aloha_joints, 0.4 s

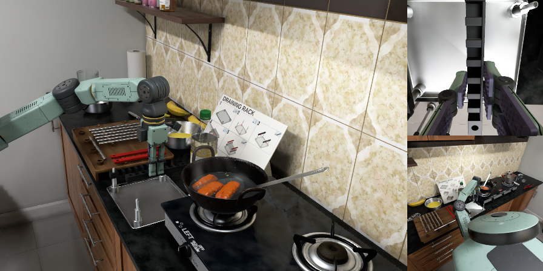R joints 0 116 90 62 67 102 -67, 727 -340 140, 0 0 -100, 4 -100 0, 19. Torso joints 573. Base. Camera 364 -1334 699, 43 81 -39, 89 -46 4
[0.008, 2.019, 1.566, 1.080, 1.169, 1.786, -1.176, 0.16, 0.573, 0.000, 0.000, 0.000]

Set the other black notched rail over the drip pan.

[0.238, 1.981, 1.631, 0.856, 1.217, 1.789, -1.173, 0.09, 0.573, 0.000, 0.000, 0.000]
